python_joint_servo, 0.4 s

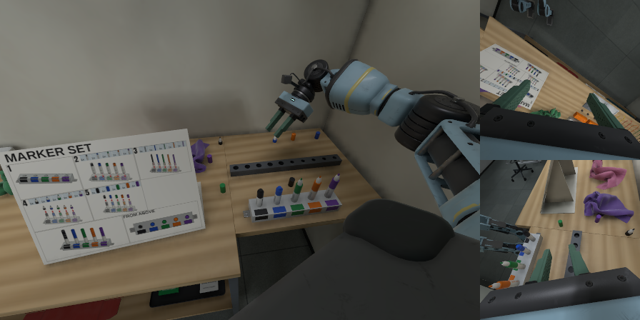R joints 113 61 -85 64 -46 89 -87, 557 -396 197, 0 72 -70, 100 -1 0, 34. L joints 4 141 40 73 134 -107 19, 463 374 491, 0 0 -100, 0 100 0, 110. Torso joints 411. Base. Head -31 42. Camera 182 -43 524, 64 -38 -67, -51 -86 0
right.servo_j([1.976, 1.065, -1.488, 1.109, -0.811, 1.553, -1.516])
right.gripper.move(0.034)
left.servo_j([0.073, 2.465, 0.706, 1.278, 2.344, -1.871, 0.326])
left.gripper.move(0.110)
torso.move(0.411)
base.move(0.000, 0.000, 0.000)
head.move(-0.539, 0.739)

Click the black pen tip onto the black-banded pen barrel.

right.servo_j([1.975, 1.063, -1.489, 1.106, -0.811, 1.553, -1.517])
left.servo_j([0.069, 2.468, 0.706, 1.273, 2.343, -1.872, 0.324])
base.move(-0.030, -0.060, 0.158)
